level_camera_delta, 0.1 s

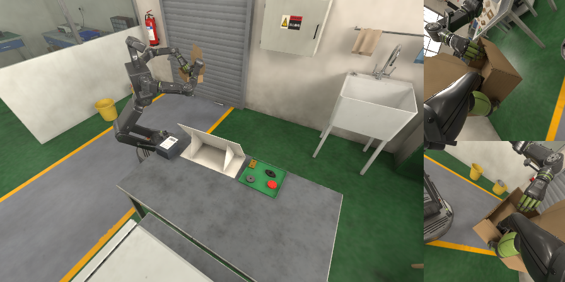R -210 866 1762, 2 100 -1, -66 2 75, 4, tips 16 38 124, 19 59 125, 4 55 125, -12 51 121, -28 54 110. L -297 871 1985, 34 94 11, -41 4 91, 4, tips 15 -38 124, 20 -57 125, 4 -58 125, -12 -59 121, -27 -62 109. Base. Camera 1825, -2 69 73, 100 3 0

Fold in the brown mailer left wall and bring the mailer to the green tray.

R501500499500500500496t499521491i500490497m501492495r500498499l500500500 L500500500500500500496t498483494i500513495m500504498r500502499l500500500 B518518503
